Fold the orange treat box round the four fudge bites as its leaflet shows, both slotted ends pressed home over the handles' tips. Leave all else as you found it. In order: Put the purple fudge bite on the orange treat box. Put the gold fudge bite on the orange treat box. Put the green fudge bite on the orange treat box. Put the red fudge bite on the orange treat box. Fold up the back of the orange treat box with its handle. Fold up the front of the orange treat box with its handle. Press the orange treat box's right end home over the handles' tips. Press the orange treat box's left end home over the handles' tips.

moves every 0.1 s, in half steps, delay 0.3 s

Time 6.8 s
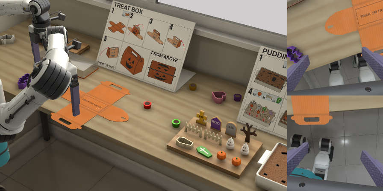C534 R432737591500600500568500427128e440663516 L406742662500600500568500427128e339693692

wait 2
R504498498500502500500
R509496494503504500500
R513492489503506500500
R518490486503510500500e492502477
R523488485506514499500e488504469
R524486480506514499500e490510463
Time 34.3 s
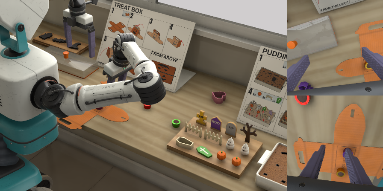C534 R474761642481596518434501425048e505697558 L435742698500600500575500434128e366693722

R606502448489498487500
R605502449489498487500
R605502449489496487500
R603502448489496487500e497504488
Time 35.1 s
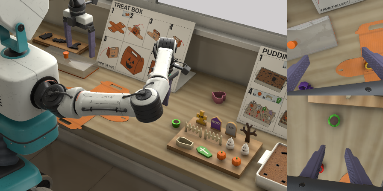C534 R519761619495600504438500422048e503704545 L435742698500600500575500434128e366693722

R521502491
hold
hold
R500500500
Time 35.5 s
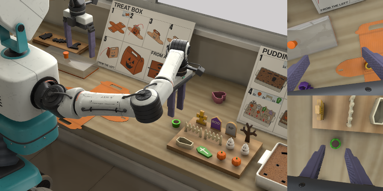C534 R531761613499600500438500421048e503704544 L435742698500600500575500434128e366693721

R500502500
R500518500
R500536500
R500542500
R500542500
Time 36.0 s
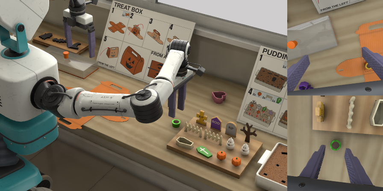C534 R531761613500600500438500421048e503704544 L435742698500600500575500434128e366693721

R500540500
R501536498
R500522500
hold
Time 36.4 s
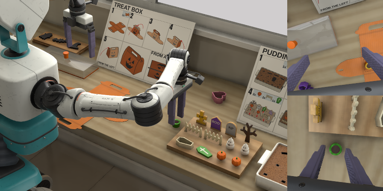C534 R531769613500600500438500421048e503707544 L435742698500600500575500434128e366693721

hold
hold
R500500500500498500479
hold
hold
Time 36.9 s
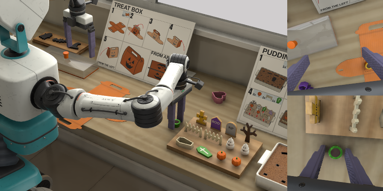C534 R531774613500600500438500421048e503708543 L435742698500600500575500434128e366693721

hold
hold
hold
R500482500
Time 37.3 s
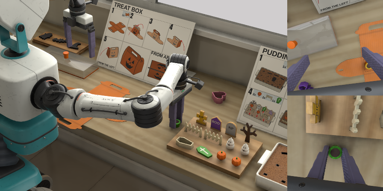C534 R531774613500600500439500421030e503708543 L435742698500600500575500434128e366693721

R499450502
R477436511
R444448524e499474509
R418468535
R405486540
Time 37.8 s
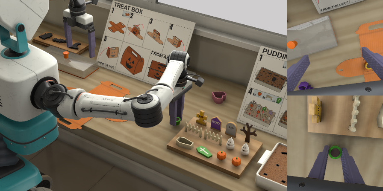C534 R531769613500600500439500421030e503707543 L435742698500600500575500434128e366693721

R398498543
R397500544
R397500544e506470543
R397500544e503464551
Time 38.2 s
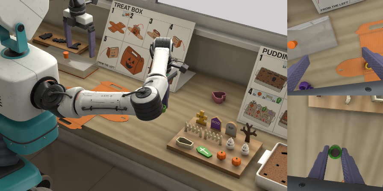C534 R518761619500600500439500421030e503702546 L435742698500600500575500434128e366693721

R397500544e501464560
R397502544e500466569
R397502544e494464577
R396500546e490464583
